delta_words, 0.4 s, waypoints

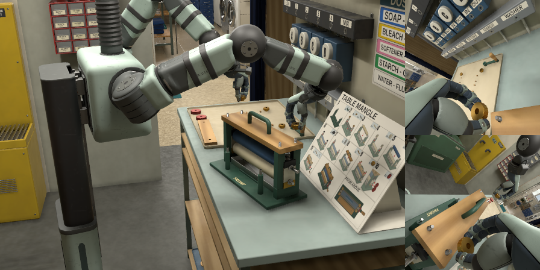R 257 504 1306, 0 100 4, -53 -3 85, 19, tips 13 24 104, 20 56 105, 5 54 105, -8 36 47. L 115 500 1575, 1 100 2, -47 2 -88, 20, tips 13 -21 104, 20 -55 105, 6 -53 105, -8 -35 50. Base. Camera 1605, -1 38 93, 100 3 0

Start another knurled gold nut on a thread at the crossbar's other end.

R right 1 tipaway 0 close 15t501514496i499493498m501493497r500500500 L right 3 near 5 tipaway 0 close 17t501484496i499508498m499508497r500499499 B500500500
